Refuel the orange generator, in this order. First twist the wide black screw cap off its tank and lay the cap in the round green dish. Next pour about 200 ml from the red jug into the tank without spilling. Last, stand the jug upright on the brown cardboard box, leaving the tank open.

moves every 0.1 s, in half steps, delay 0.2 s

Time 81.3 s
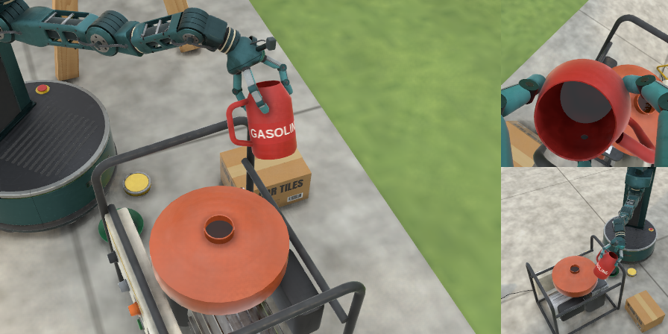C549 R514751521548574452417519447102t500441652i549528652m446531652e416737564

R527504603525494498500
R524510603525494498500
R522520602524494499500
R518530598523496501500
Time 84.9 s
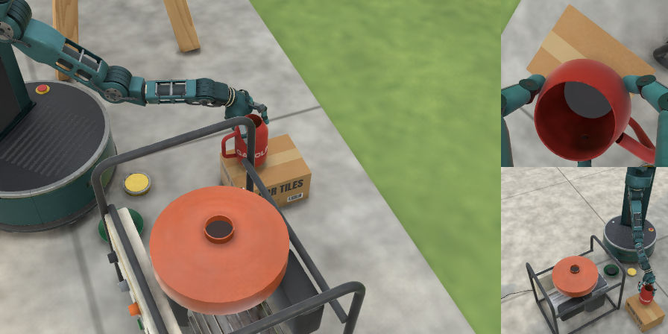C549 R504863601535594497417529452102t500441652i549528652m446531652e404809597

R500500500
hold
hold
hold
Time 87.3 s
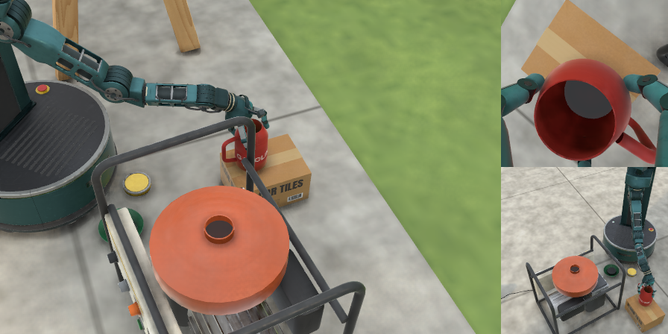C549 R505866601535593497418530451107t500439652i551530652m444532652e404809597

R500488500t500492500i508505500m494504500
R500478500t500487500i513508500m489506500
R497466500
R497452500m495503500
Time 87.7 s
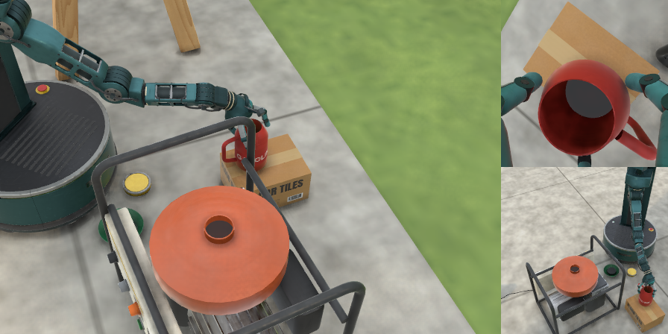C549 R505863601536593497418530451121t500432653i558534652m439535652e404809597

R497436500i502501500m501500500
R497422500
R487420500
R477424499
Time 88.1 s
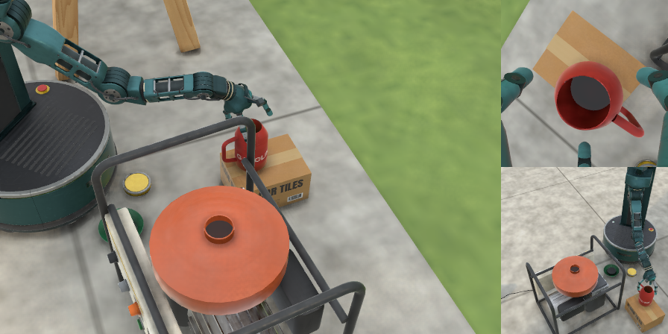C549 R504850601536593497418530451133t500426652i565537652m435538652e403810597

R472438500
R474452500
R480468499
R487478500
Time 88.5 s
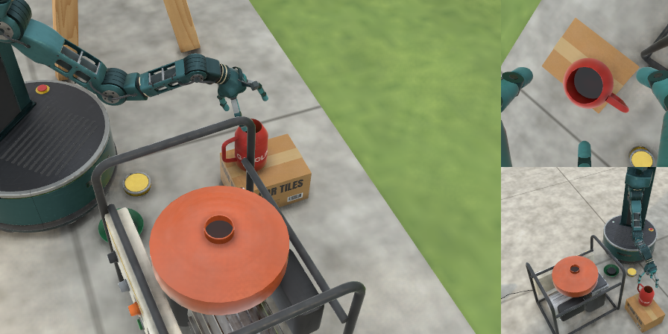C549 R498836601536593497418530451133t500425652i565537652m435537652e402811597

R494488501
hold
R500498500
hold
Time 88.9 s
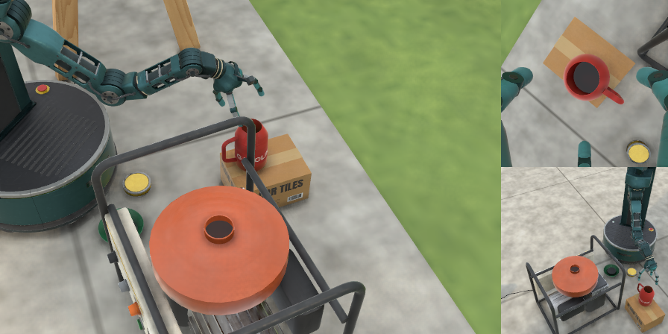C549 R497833601536593497418530452133t500425652i565537652m435537652e402812597

hold
hold
hold
hold
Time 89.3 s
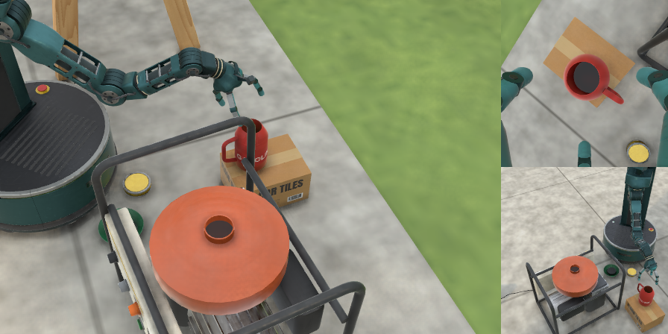C549 R497833601536593497418530451133t500425652i565537652m435537652e402812597

hold
hold
hold
hold
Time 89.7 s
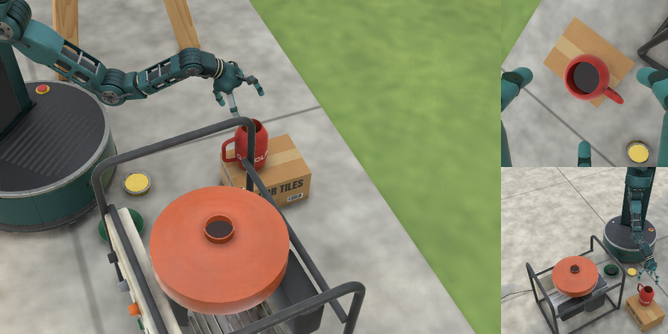C549 R497833601536593497418530451133t500425652i565537652m435537652e402812597

hold
hold
hold
hold
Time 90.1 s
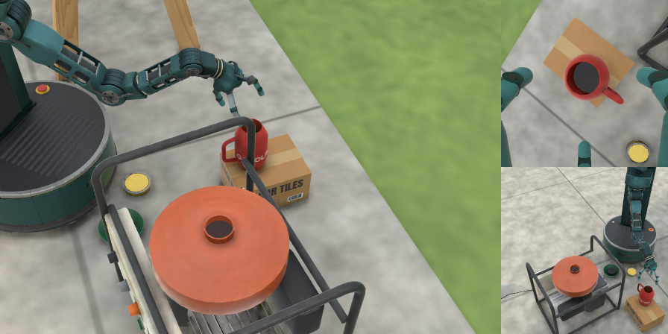C549 R497833601536593497418530451133t500425652i565537652m435537652e402812597

hold
hold
hold
hold
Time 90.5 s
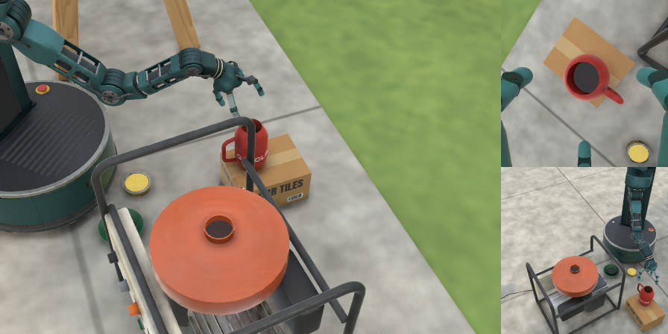C549 R497833601536593497418530451133t500425652i565537652m435537652e402812597

done
